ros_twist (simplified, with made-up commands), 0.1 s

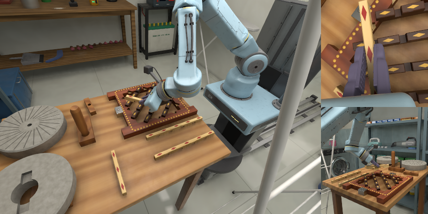R 583 -19 95, 54 -55 -64, -71 -71 1, 11. Base. Camera 755 413 492, -36 -63 -68, -89 45 6

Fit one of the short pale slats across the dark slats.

twist: {linear: {x: -0.003, y: 0.000, z: -0.099}, angular: {x: 0.00, y: 0.00, z: 0.00}}
gripper: {position: 0.000}
cmd_vel: {linear: {x: 0.000, y: 0.000}, angular: {z: 0.00}}
